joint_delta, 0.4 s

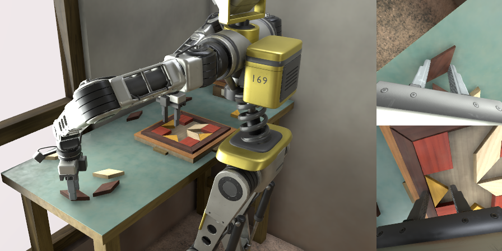R joints 83 30 -114 109 -106 67 -1, 363 -98 45, 0 0 -100, -100 10 0, 46. L joints 86 76 -122 100 -99 55 -116, 355 419 23, 0 0 -100, 60 -80 0, 38. Torso joints 461. Base. Camera -510 1144 782, 48 -75 -45, -84 -54 1

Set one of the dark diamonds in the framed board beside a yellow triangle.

R506503503504506505498500 L512511507514500519501490 B500500500
